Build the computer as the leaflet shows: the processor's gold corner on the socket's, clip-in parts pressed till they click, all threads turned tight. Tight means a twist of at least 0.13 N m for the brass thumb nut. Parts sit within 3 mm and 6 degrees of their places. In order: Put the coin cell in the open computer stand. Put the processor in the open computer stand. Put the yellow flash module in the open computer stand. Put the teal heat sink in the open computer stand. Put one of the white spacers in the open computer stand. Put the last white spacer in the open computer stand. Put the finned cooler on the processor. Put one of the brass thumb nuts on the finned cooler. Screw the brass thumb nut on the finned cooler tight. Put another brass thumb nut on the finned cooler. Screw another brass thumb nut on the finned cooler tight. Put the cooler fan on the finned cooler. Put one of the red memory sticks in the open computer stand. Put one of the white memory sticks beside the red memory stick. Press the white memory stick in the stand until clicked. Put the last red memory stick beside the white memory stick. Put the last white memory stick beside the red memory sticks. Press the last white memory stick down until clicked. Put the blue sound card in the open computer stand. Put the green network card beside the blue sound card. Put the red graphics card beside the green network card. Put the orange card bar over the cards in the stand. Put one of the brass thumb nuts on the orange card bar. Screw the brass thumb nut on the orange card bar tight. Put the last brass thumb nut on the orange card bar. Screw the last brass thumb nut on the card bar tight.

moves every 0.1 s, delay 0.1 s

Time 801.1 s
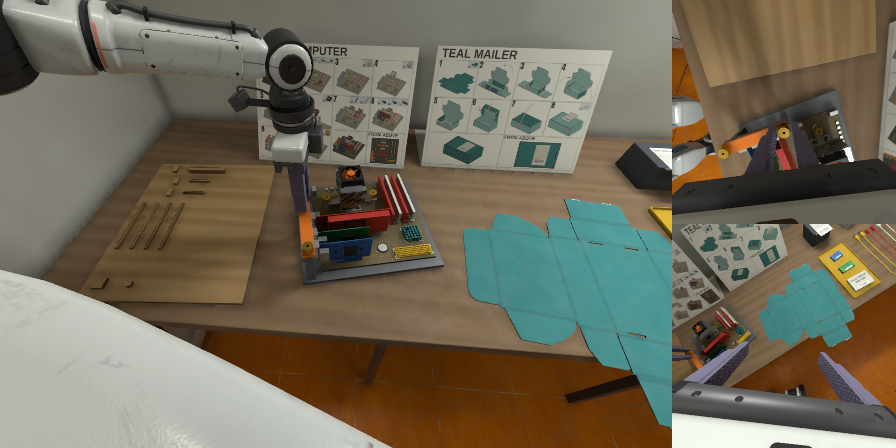C550 R580538277515591540570519431128e625511212 L483606351500600499506501600028e417522322

hold
L500500500500501500494
hold
L500500500500500500494
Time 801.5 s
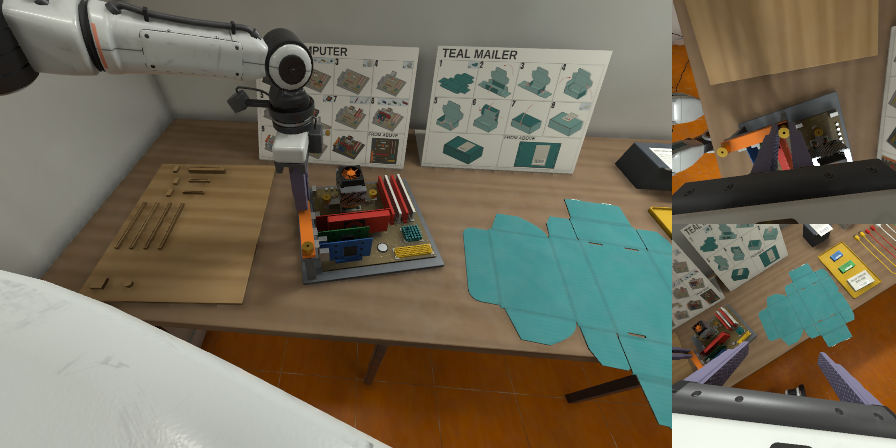C550 R580538277515591540570519431128e625511212 L483606351500600499505501600018e417522322

hold
L500500500500504500500
L500500501500523500500
L500500501500544500500
L500500501500554500500e499502500
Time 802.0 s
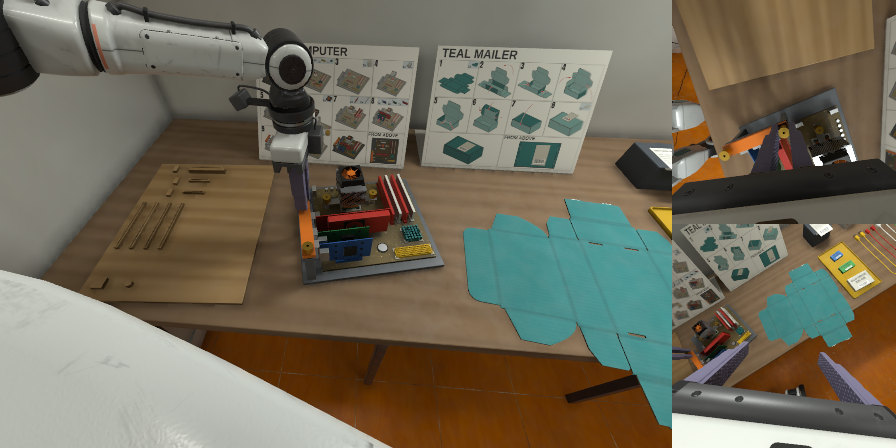C550 R580538277515591540570519431128e625511212 L483606351499600499520501598018e417522322

L500500500500556500500
L500500500500557500500
L500500500500557500500e500501500
L500500500500556500500
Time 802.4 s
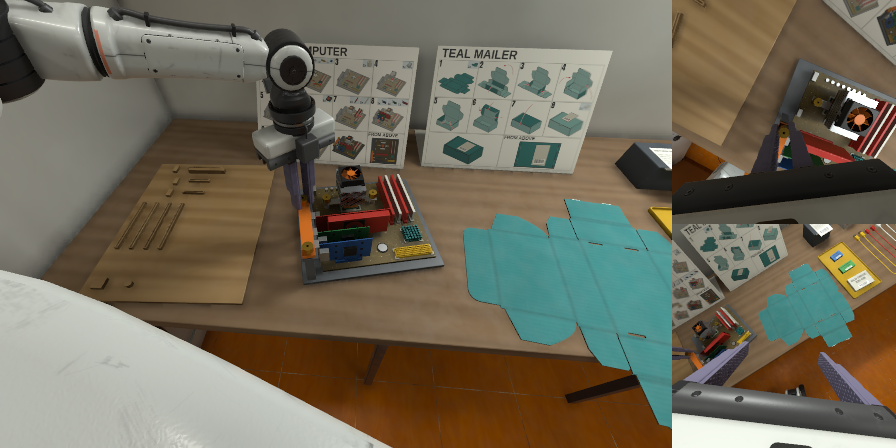C550 R580538277515591540570519431128e625511212 L483606351499600500585501552018e417524322

L500500500500556500500
L500500500499557500500e499502500
L500500500499557500500
L500500500500556500500
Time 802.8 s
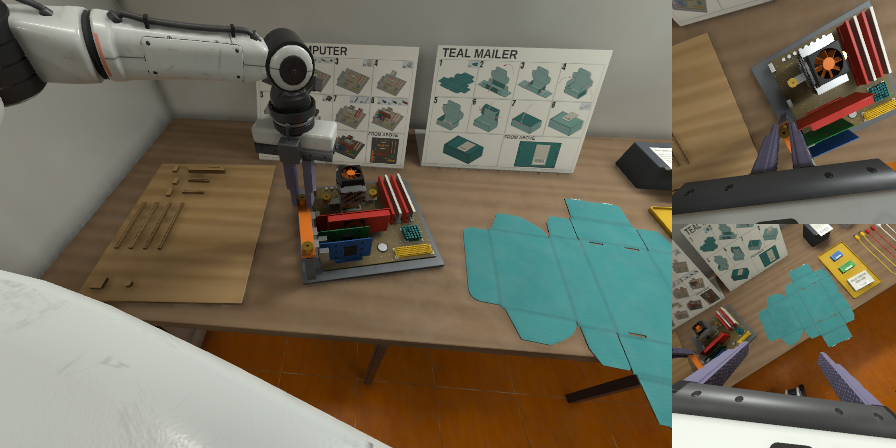C550 R580538277515591540570519431128e625511212 L484606351499600500592501460018e416525322

L500500500500556500500e497501499
L500500500500557500500
L500500500500557500500
L499500500500556500500e499502500
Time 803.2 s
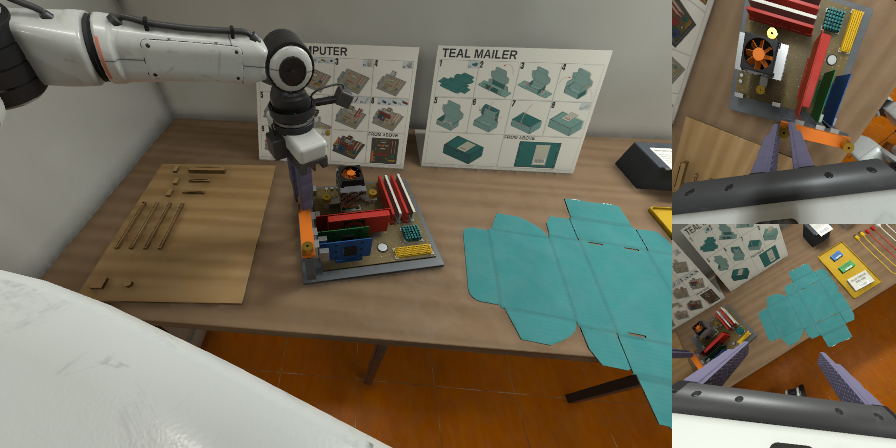C550 R580538277515591540570519431128e625511212 L484606351500600501531501405018e416526322

L499500500500556500500
L499500500500556500500
L499500500500556500500e500500500
L499500500500557500500
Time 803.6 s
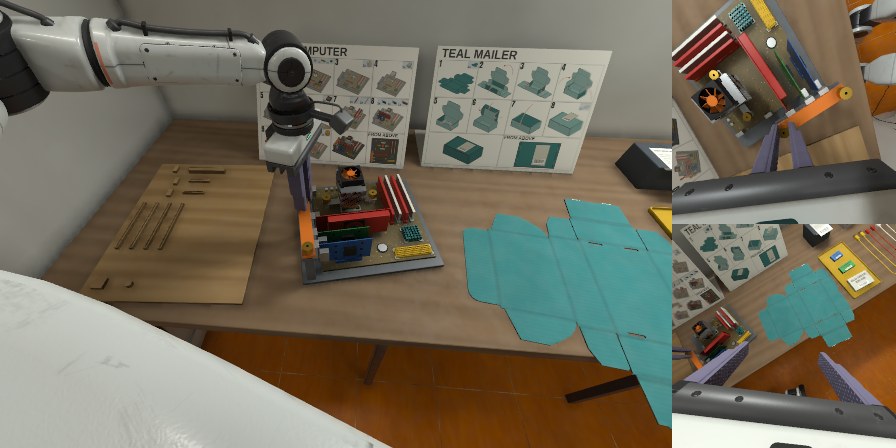C550 R580538277515591540570519431128e625511212 L484606351500600500450501413018e415527322

L499500500500557500500
L499500501500556500500
L499500501500556500500e500500500
L499500501500556500500
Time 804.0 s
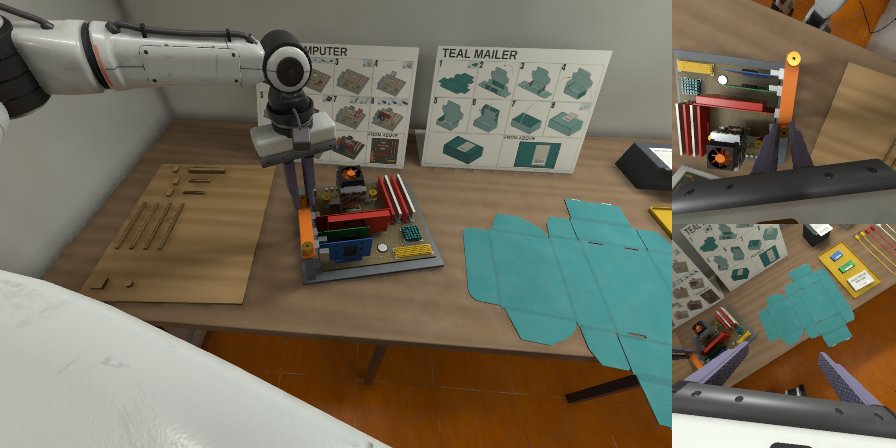C550 R580538277515591540570519431128e625511212 L484606351501600500405501470018e415528322

L499500501500556500500
L499500501500557500500e500501500
L500499501500553500500
L500499501500533500500
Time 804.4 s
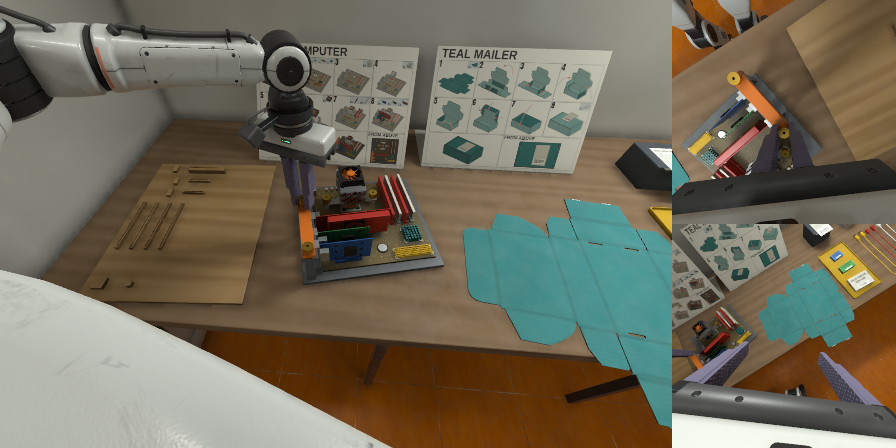C550 R580538277515591540570519431128e625511212 L483606351500600499420501560018e415529322

L500499501500512500500
hold
hold
L500499501500499500510
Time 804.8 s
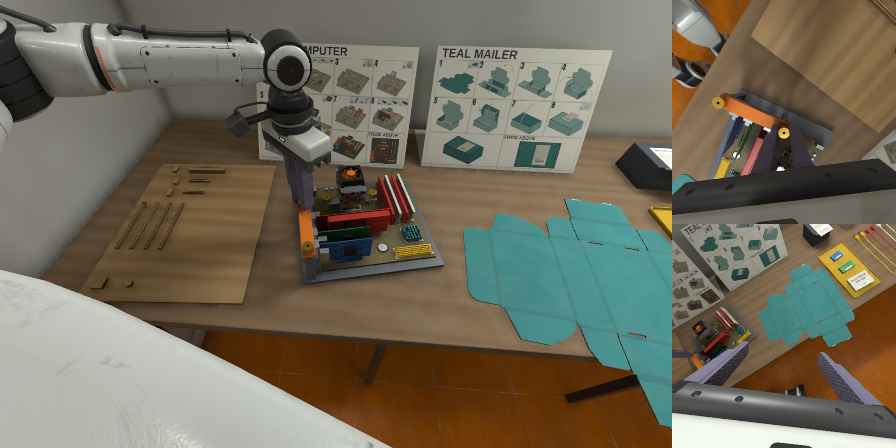C550 R580538277515591540570519431128e625511212 L483606351500600499433501574018e415529322

hold
hold
hold
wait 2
L500500499499496500500
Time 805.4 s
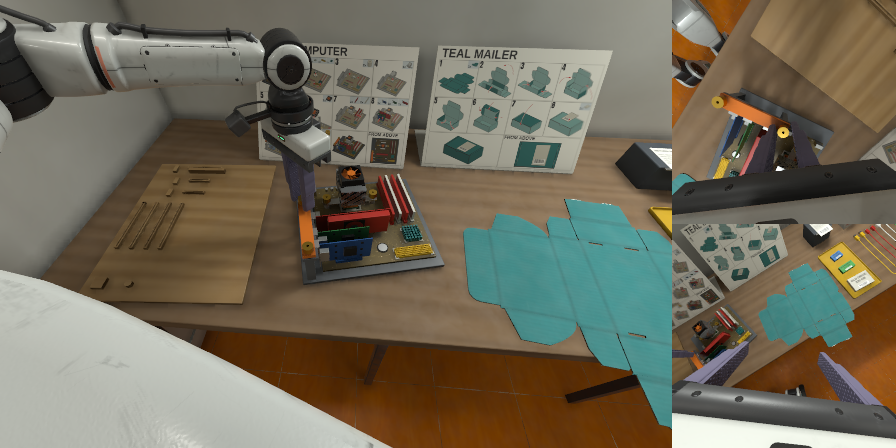C550 R580538277515591540570519431128e625511212 L483606351500600499433501574028e415529322

L500501499500477500500
L501501500500457500500e501496500
L501500500500447500500
L500499500500445500500
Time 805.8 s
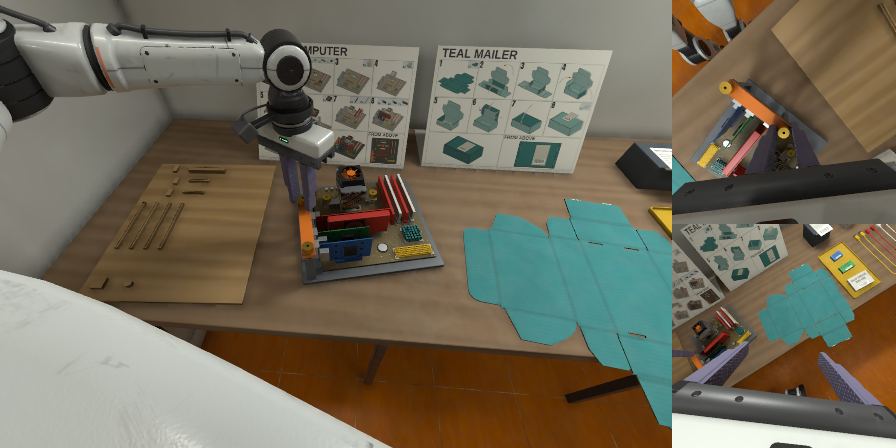C550 R580538277515591540570519431128e625511212 L484606351500600499408501539028e415528322

L500500500500445500500
L500500500500445500500e501497500
L500500500500445500500
L501500500500445500500
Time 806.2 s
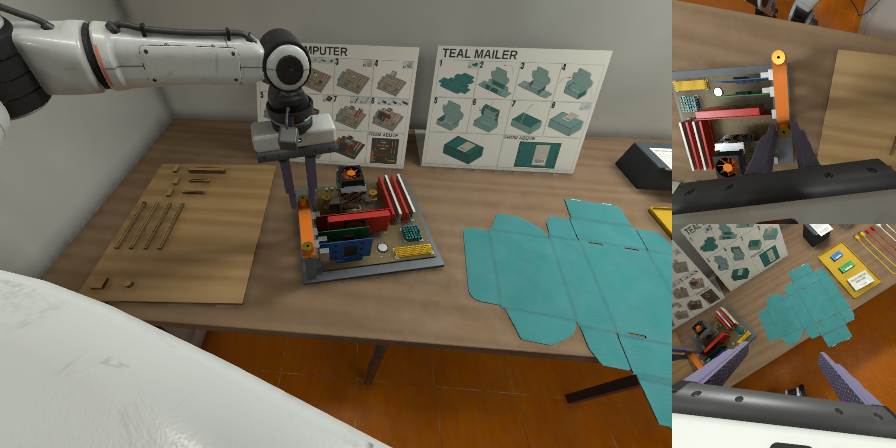C550 R580538277515591540570519431128e625511212 L484606351501600500405501468028e415528322

L500500500500445500500e501496500
L500500500500445500500
L500500500500445501500
L500500500500446501500e503499501
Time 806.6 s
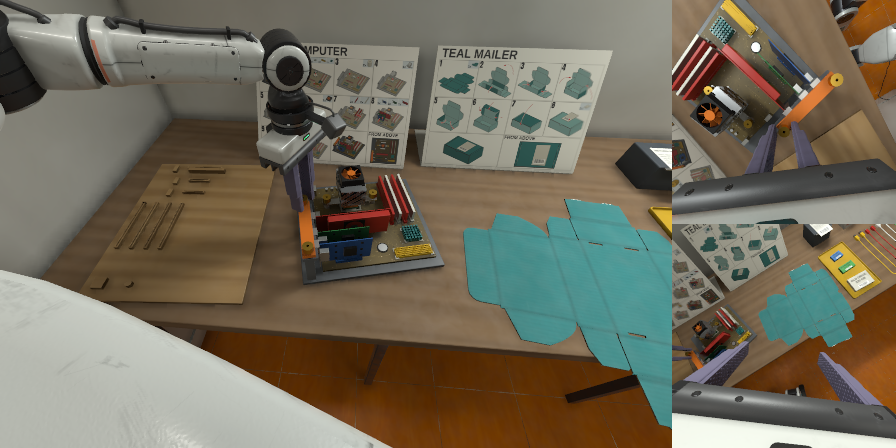C550 R580538277515591540570519431128e625511212 L484606351500600501469501405028e415527322

L500500500500446500500
L500500500500445500500e502495500
L500500500500445500500
L500500501500445500500
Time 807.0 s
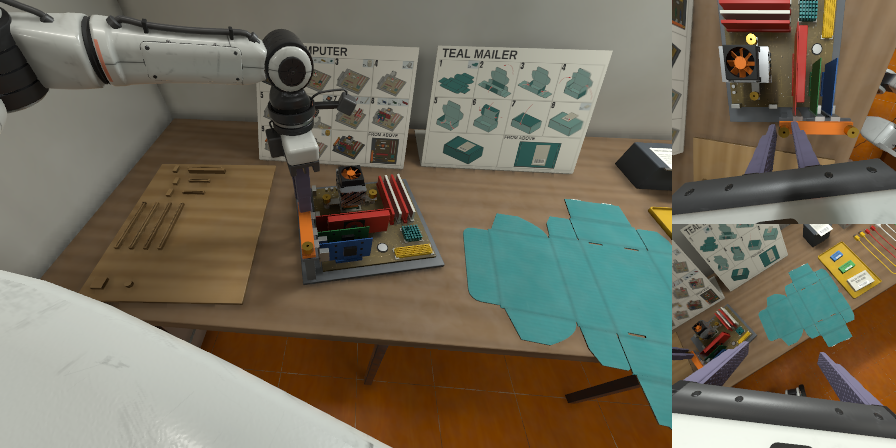C550 R580538277515591540570519431128e625511212 L484606351499600500539501408028e416526322

L500500500500445500500e501498500
L500500500500445500500
L500499500500445500500
L499500500500445500500e501497500
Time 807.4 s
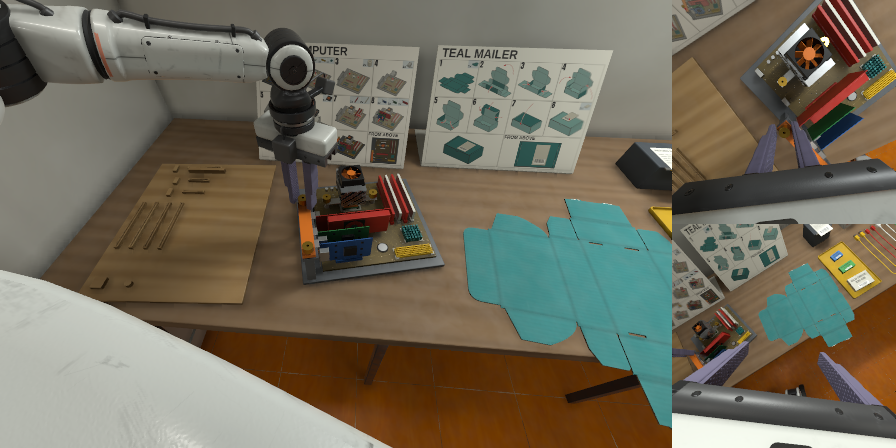C550 R580538277515591540570519431128e625511212 L484606351499600500594501466028e417525322

L499501500500445500500
L500500500500445500500e502495500
L500500500500445500500
L500500500500445500500
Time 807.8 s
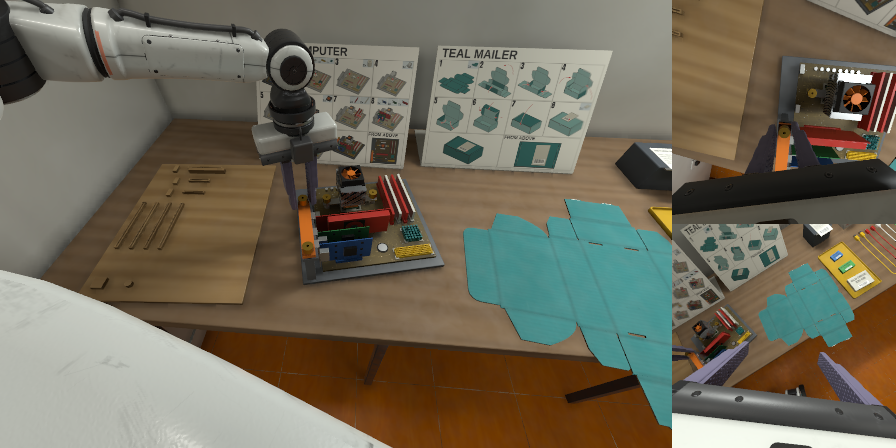C550 R580538277515591540570519431128e625511212 L484606351499600499584501555028e417523322

L500500499500445500500e499497499
L500500500500448500500
L500500500501460500500
L500500500500475500494
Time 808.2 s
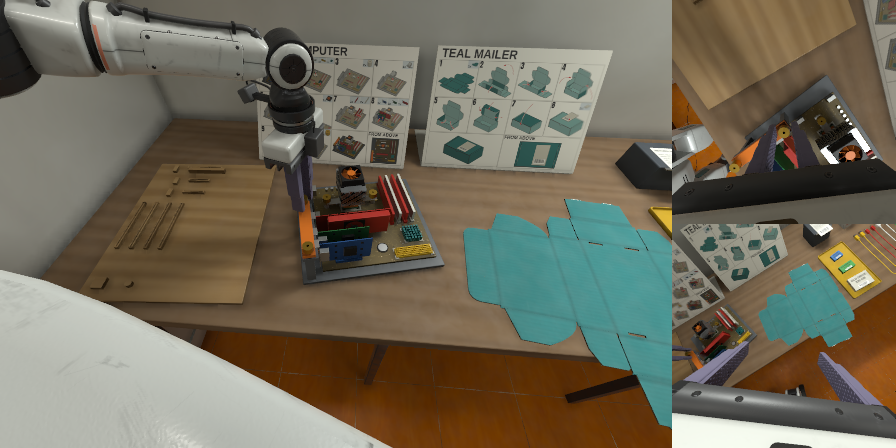C550 R580538277515591540570519431128e625511212 L484606351500600499521501598028e417522322

L500500500500488500500
L500500500
hold
hold
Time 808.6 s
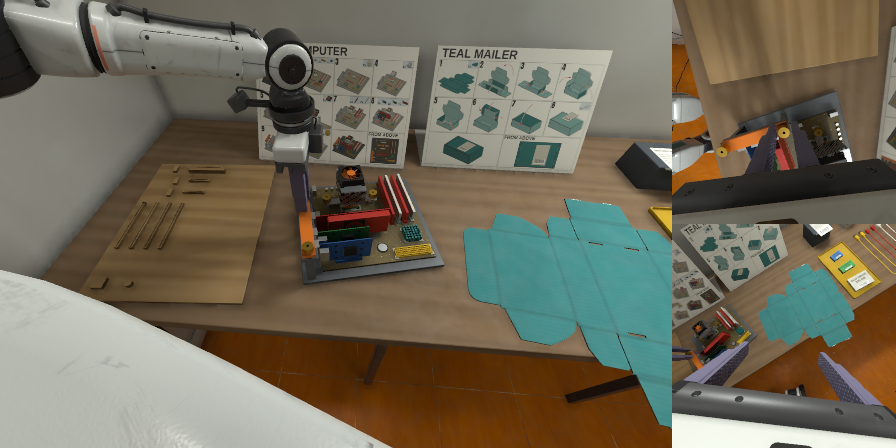C550 R580538277515591540570519431128e625511212 L484606351500600499505501600022e417522322

L500500500500500500494
hold
L500500500500500500494
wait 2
L500500500500504500500
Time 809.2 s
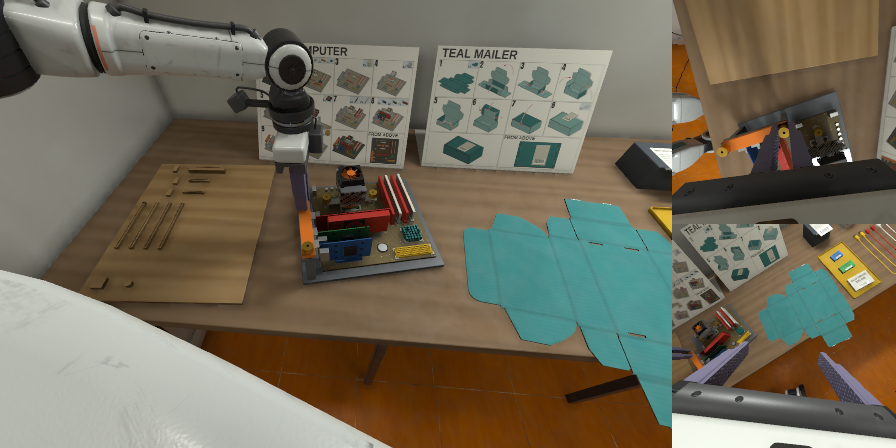C550 R580538277515591540570519431128e625511212 L483606351500600499505501600018e417522322

L500500500500524500500e500500500
L500500501500545500500
L500500501500554500500e500501500
L500500501500556500500
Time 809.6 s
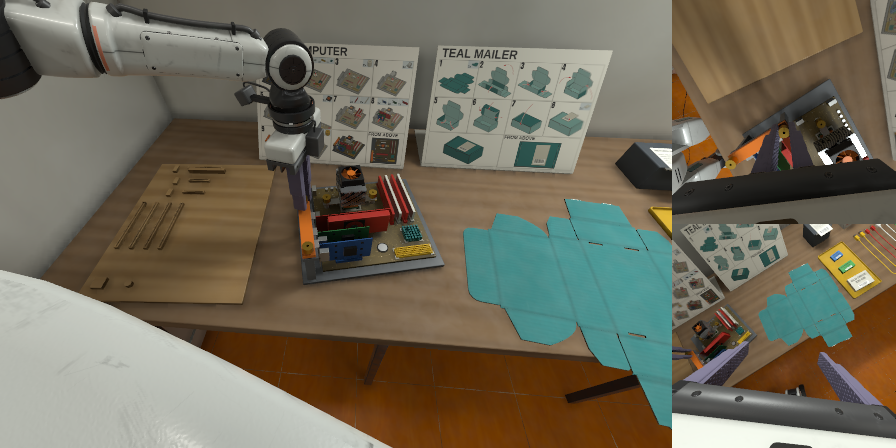C550 R580538277515591540570519431128e625511212 L483606351499600499548501588018e417523322

L500500500500556500500
L500500500500556500500e499502500
L500500500500557500500
L500500500500557500500
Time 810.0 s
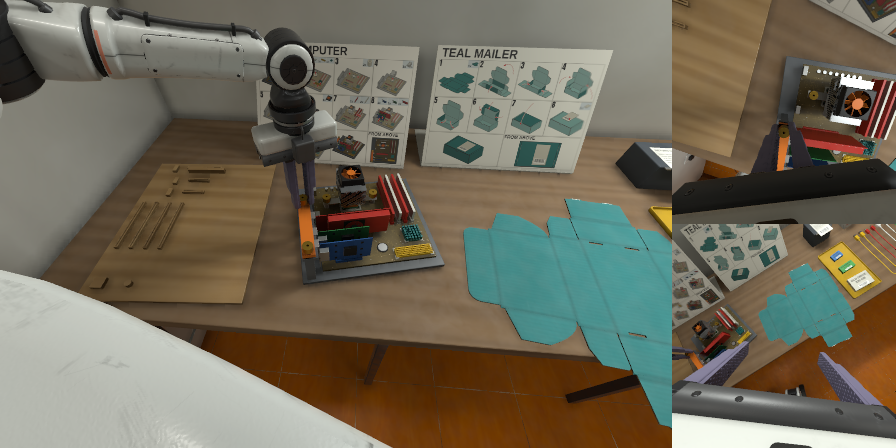C550 R580538277515591540570519431128e625511212 L484606351499600500597501523018e417524322

L500500500500556500500e499501500
L500500500500556500500
L500500500499557500500
L500500500499557500500e500501500
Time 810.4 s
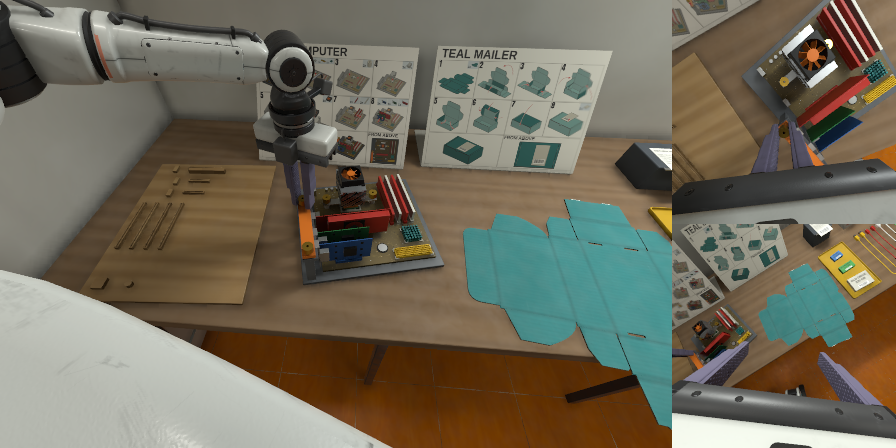C550 R580538277515591540570519431128e625511212 L484607351499600501587501451018e416525322

L500500500500556500500
L500500500500556500500
L500500500500556500500
L500499500500557500500e500500500
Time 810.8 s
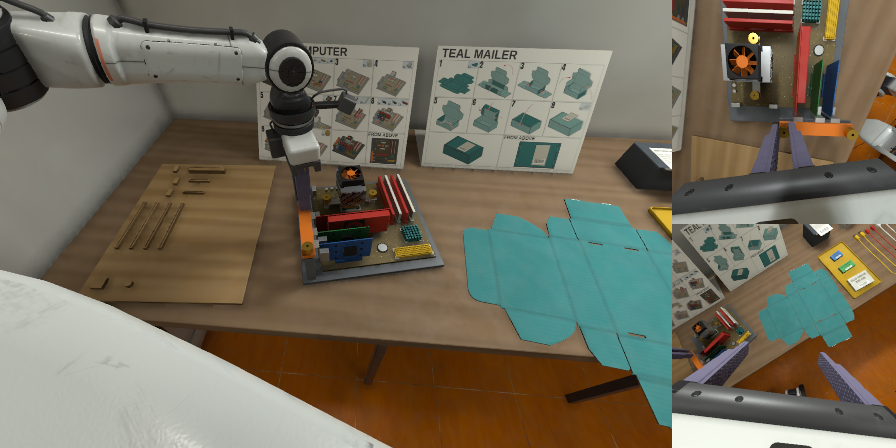C550 R580538277515591540570519431128e625511212 L484606351500600500511500401018e416527322

L499499500500557500500
L499499500500556500500
L499499500500556500500e500500500
L499499500500556500500
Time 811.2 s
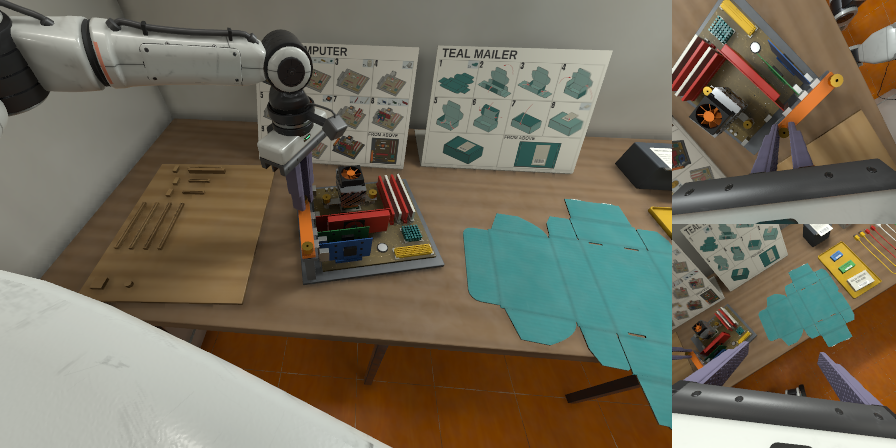C550 R580538277515591540570519431128e625511212 L484606351500600500433500426018e415527322

L499499500500557500500
L499499500500557500500
L499499500499556500500e500500500
L499499500499556500500
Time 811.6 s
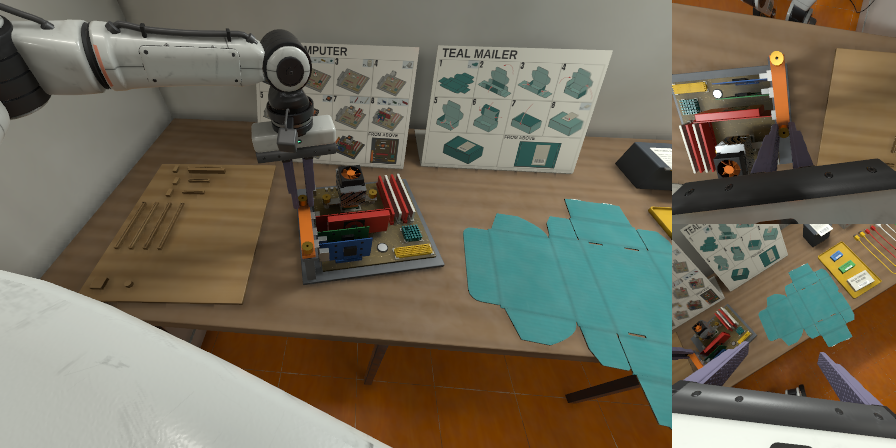C550 R580538277515591540570519431128e625511212 L484606351500600500400500502018e415528322

L499499501500556500500
L500499501500553500500e500500500
L500499501500533500500
L500499500500512500500
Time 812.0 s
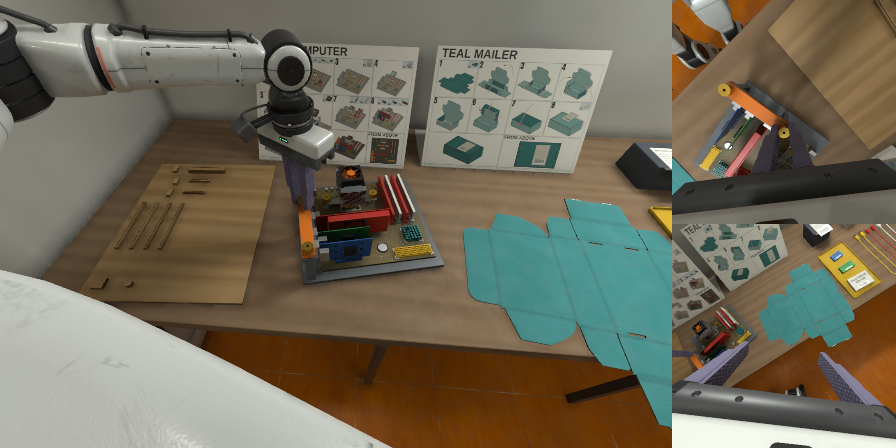C550 R580538277515591540570519431128e625511212 L484607351500600499430500571018e415529322

hold
hold
L500499500500500500510
hold
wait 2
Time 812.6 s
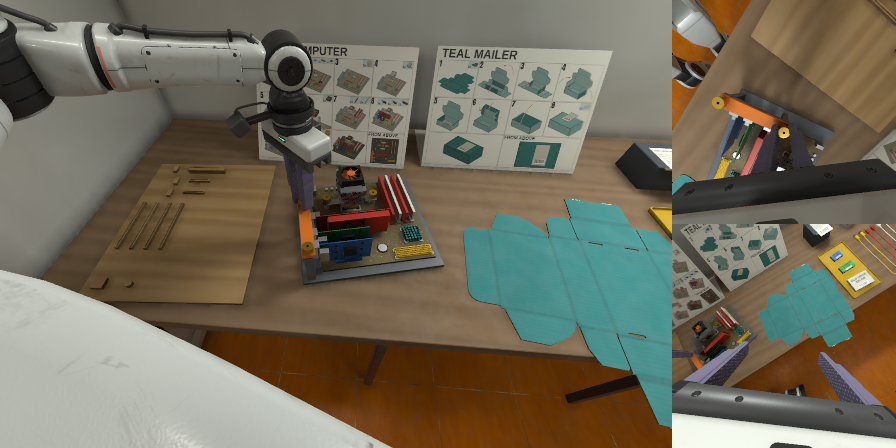C550 R580538277515591540570519431128e625511212 L484606351500600499433500575018e415529322

hold
hold
L500501500500496500500
L500501500500477500500
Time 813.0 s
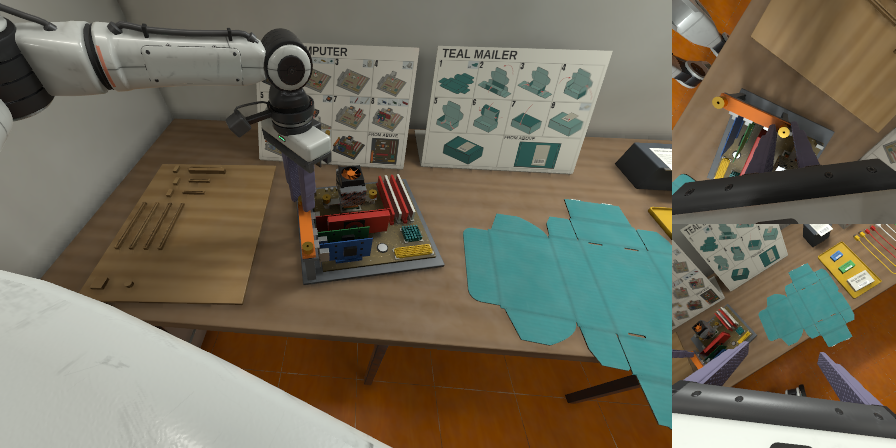C550 R580538277515591540570519431128e625511212 L484606351500600499433500574028e415529322

L500500500500456500500
L500500500500447500500e501497500
L500500500500445500500
L500500500500445500500
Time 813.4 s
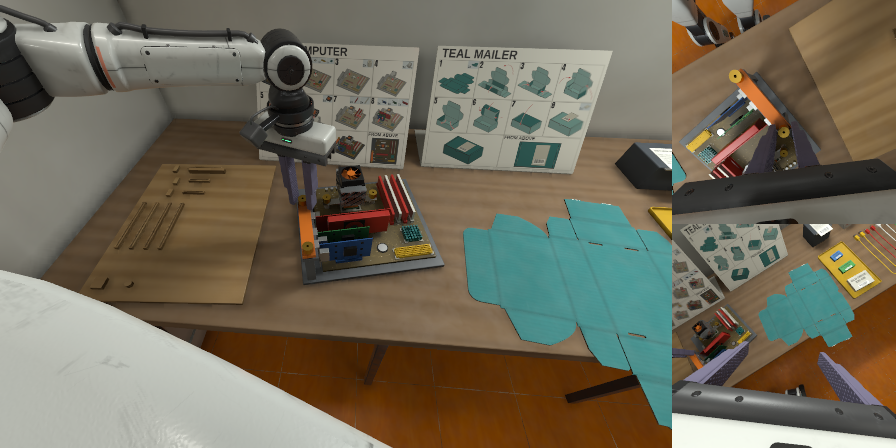C550 R580538277515591540570519431128e625511212 L484606351500600499404500529028e415528322

L500500500500445500500e501496500
L500500500500445500500
L501500500500445500500
L500500500500445500500
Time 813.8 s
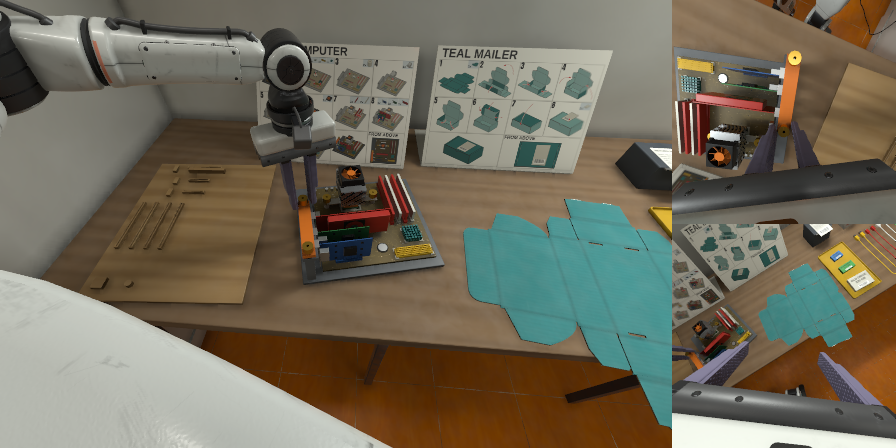C550 R580538277515591540570519431128e625511212 L484606351501600500419500441028e415527322

L500500500500445500500e501496500
L500500500500445500500
L500500500500446500500
L500500500500446500500e501498500
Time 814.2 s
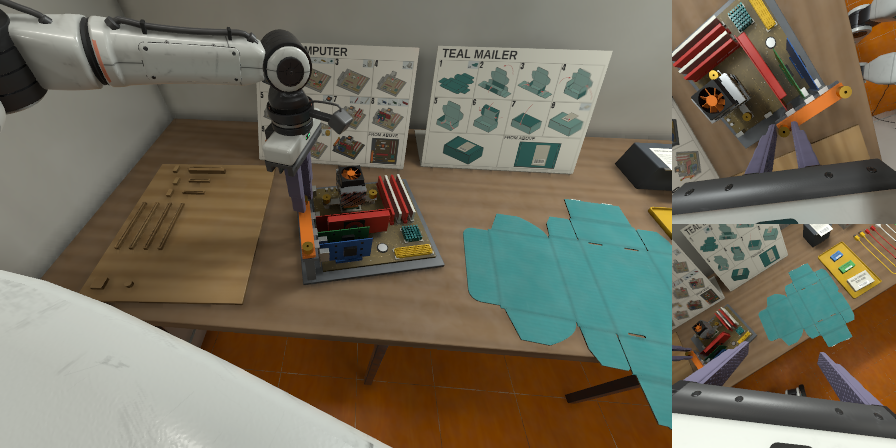C550 R580538277515591540570519431128e625511212 L484606351500600500488501401028e415527322

L500500501500445501500
L500500500500445500500
L500500500500445500500e502495500
L499500500500445500500
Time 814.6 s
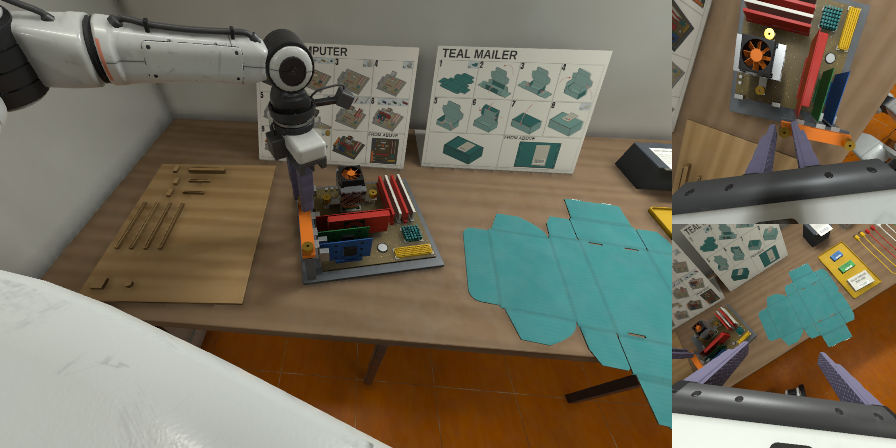C550 R580538277515591540570519431128e625511212 L484606351500600501565501424028e416525322

L500499500500445500500
L500500500500445500500
L500500500500445500500e501498500
L500500500500445500500
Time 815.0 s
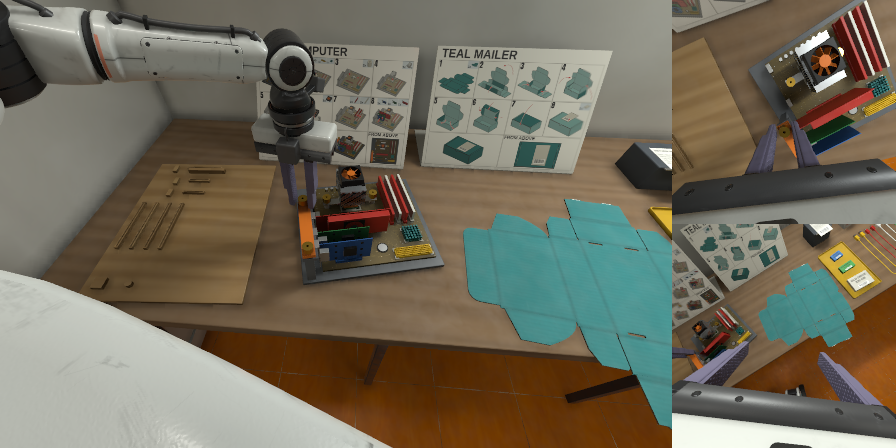C550 R580538277515591540570519431128e625511212 L484606351499600500600501496028e416524322

L500500500500445500500e502495500
L500500500500445500500
L500500500500445500500
L499500500500445500500e499497499
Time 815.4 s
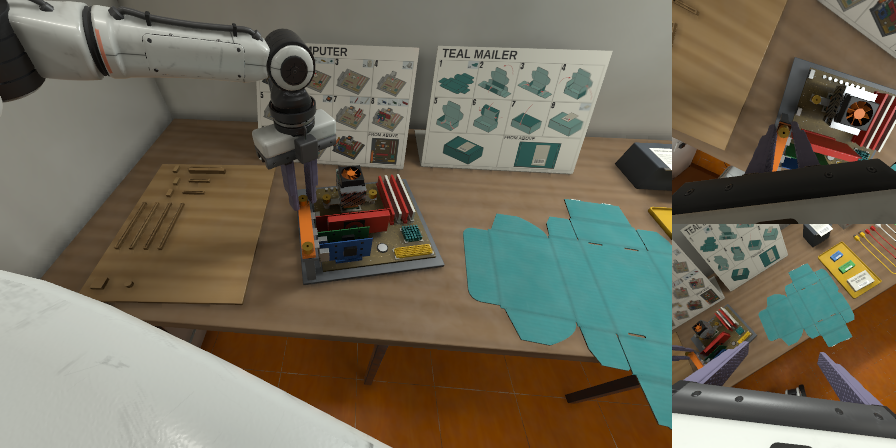C550 R580538277515591540570519431128e625511212 L484606351499600499578501563028e417523322

L499500500500448500500
L500500500500460500500
L500500500500475500494
L500500500501488500500
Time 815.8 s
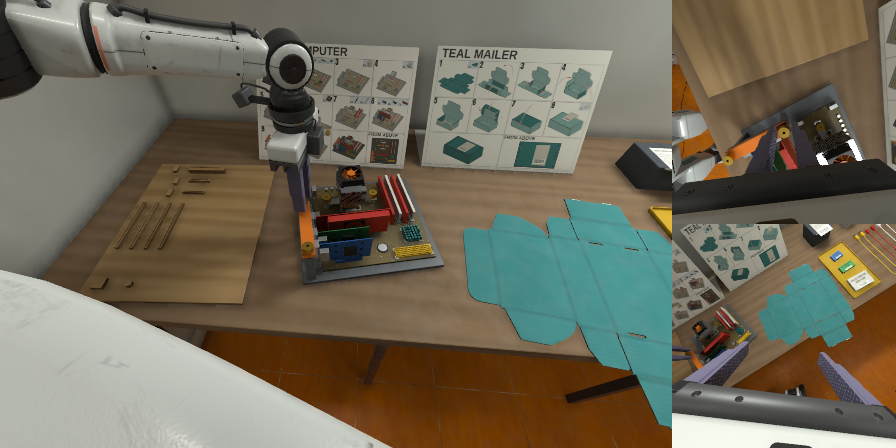C550 R580538277515591540570519431128e625511212 L483606351499600499512502599028e417523322

hold
L500500500500500500500
L500500500500500500494
hold
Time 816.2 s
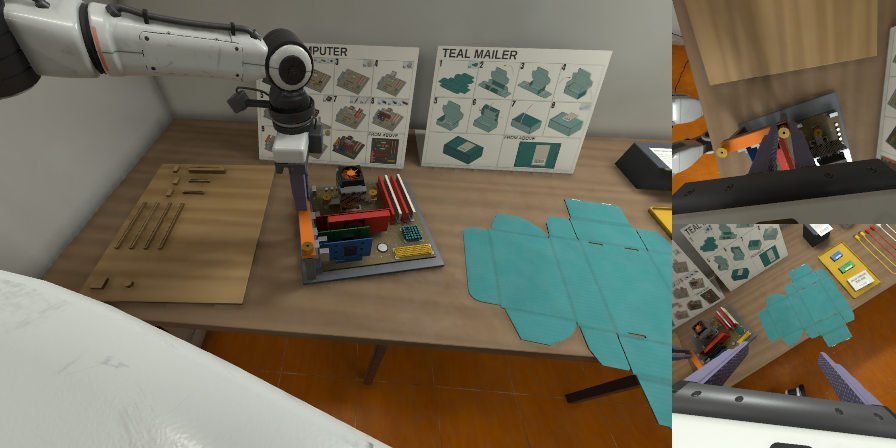C550 R580538277515591540570519431128e625511212 L483606351499600499505501600018e417522322

L500500500500500500494
hold
L500500500500504500500
L500500500500524500500e501498500
L500500500499545500500
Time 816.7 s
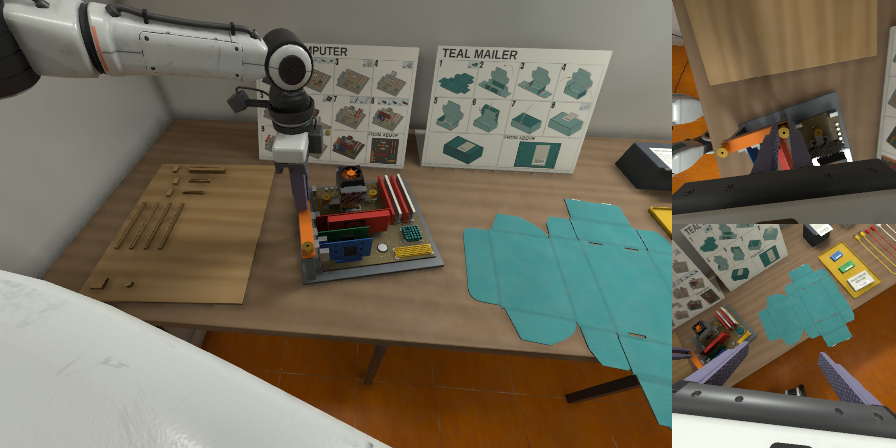C550 R580538277515591540570519431128e625511212 L483606351499600499512501599018e417522322

L500500500499554500500
L500500500499556500500e499503500
L500500500499557500500
L500500500499557500500
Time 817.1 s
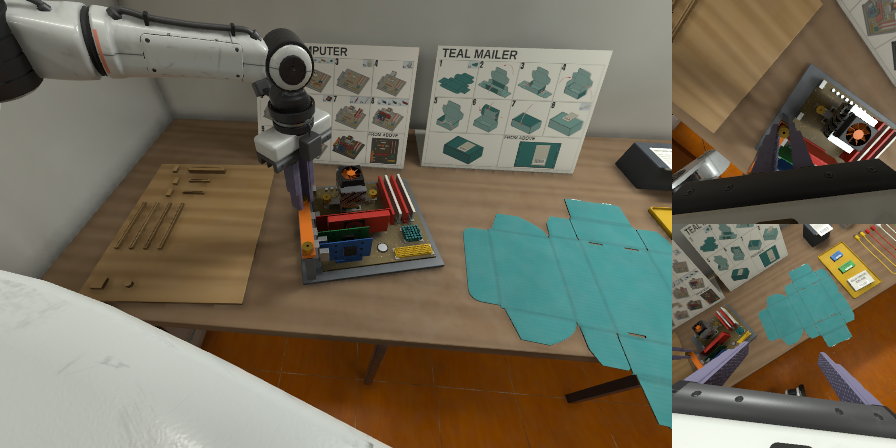C550 R580538277515591540570519431128e625511212 L483606351499600500580501560018e417523322

L500500500499556500500e499502500
L500500500500556500500
L500500500500556500500e500500500
L500500499500556500500
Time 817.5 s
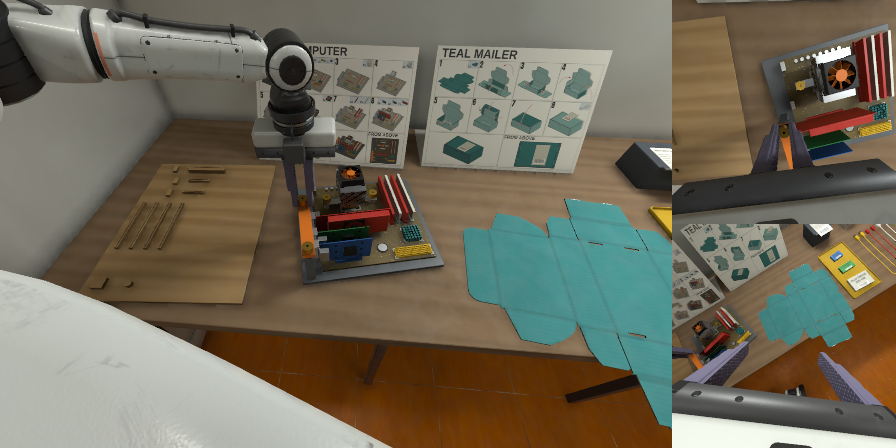C550 R580538277515591540570519431128e625511212 L484606351499600500598501481018e416525322

L500500499500557500500
L500500499500557500500e499502500
L499500500500556500500
L499500500500556500500
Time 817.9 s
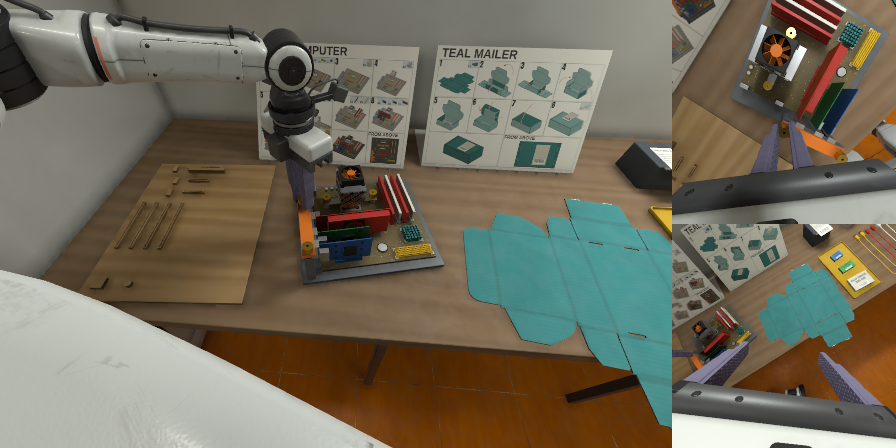C550 R580538277515591540570519431128e625511212 L484606351500600500559501419018e416525322

L499500500500557500500e500500500
L499500500500557500500
L499500500500556500500
L499500500500556500500
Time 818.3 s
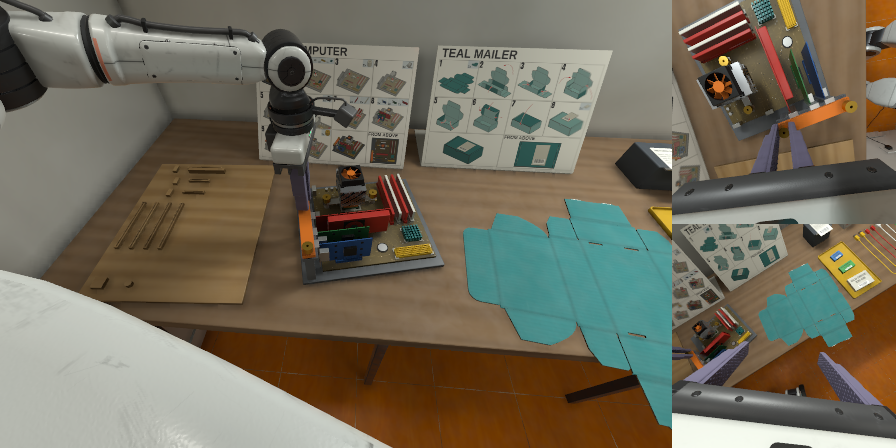C550 R580538277515591540570519431128e625511212 L484606351500600500469500405018e415527322

L499500500500557500500e500500500
L499500500500557500500
L499500501500556500500
L499500501500556500500
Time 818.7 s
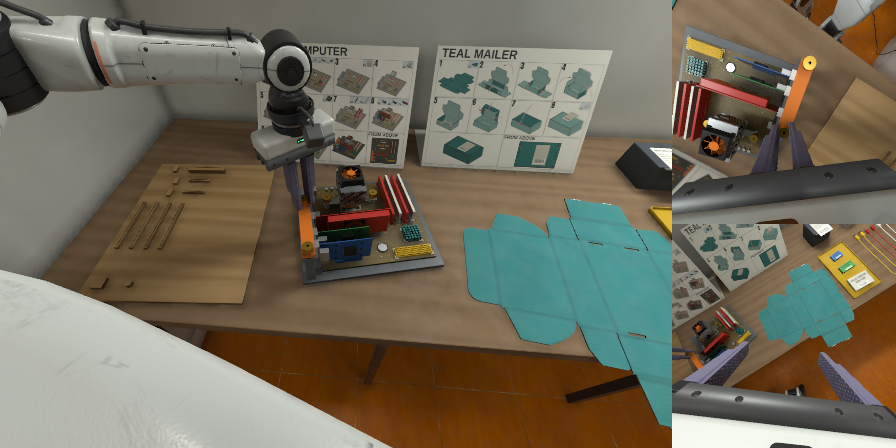C550 R580538277515591540570519431128e625511212 L484606351501600500413500451018e415527322

L499500501500556500500e500500500
L499500501500556500500
L499500501500556500500
L500500501500553500500e500500500
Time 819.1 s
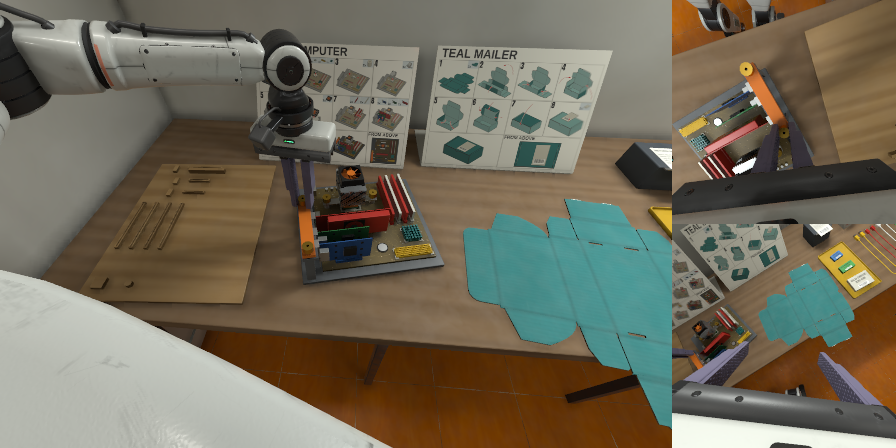C550 R580538277515591540570519431128e625511212 L484606351500600499405501532018e415528322

L500500501500533500500
L500500501500512500500
hold
hold
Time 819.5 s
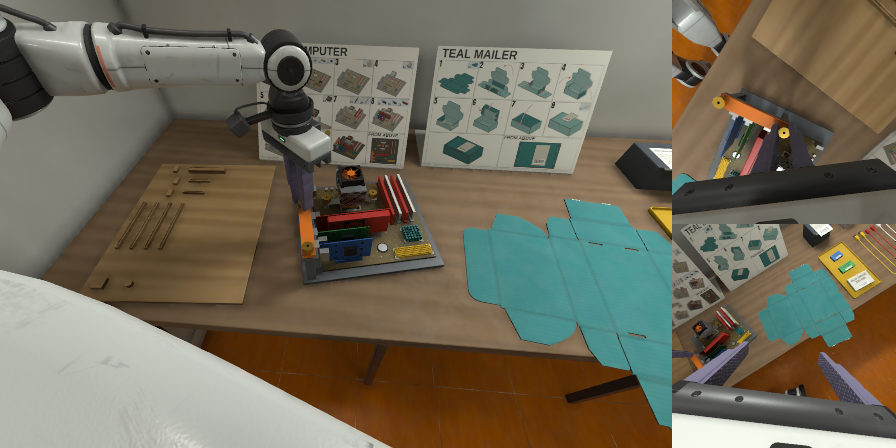C550 R580538277515591540570519431128e625511212 L483606351500600499433501575018e415529322

L500500501500500500510
hold
hold
hold
hold
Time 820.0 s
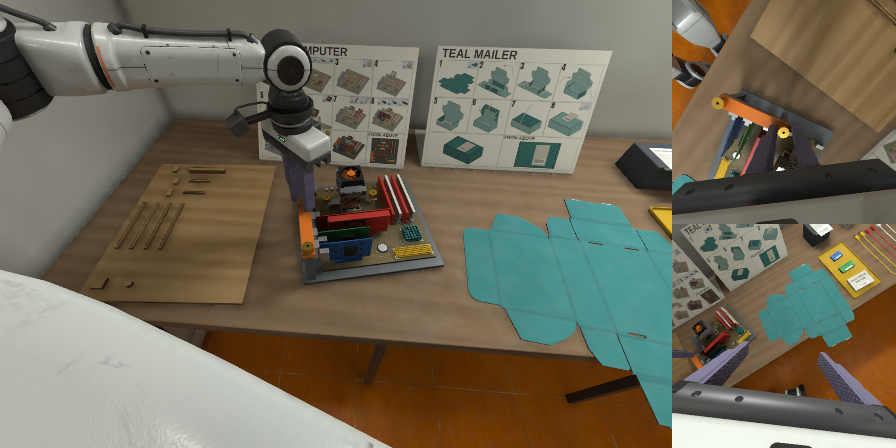C550 R580538277515591540570519431128e625511212 L483606351500600499434501575028e415529322

hold
L500499499500496500500
L500500499500477500500
L501500500500456500500
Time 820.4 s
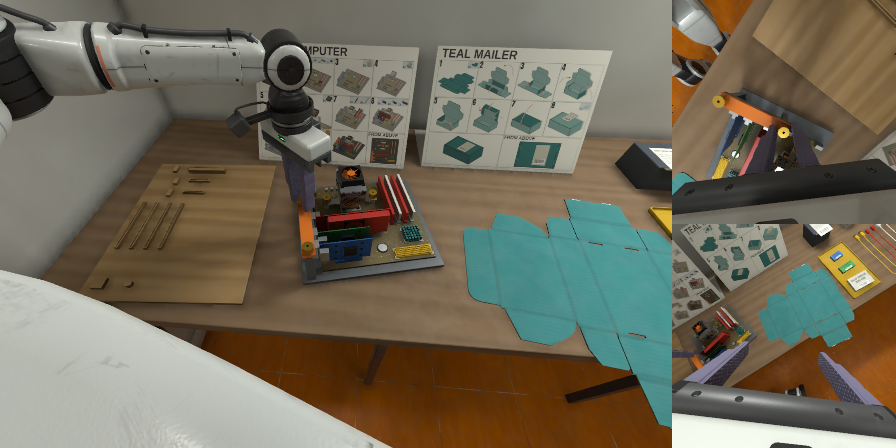C550 R580538277515591540570519431128e625511212 L483606351500600499423501564028e415529322

L501500500500446500500e501497500
L500500500500445500500
L500500500500445500500
L500500500500444500500e500499500
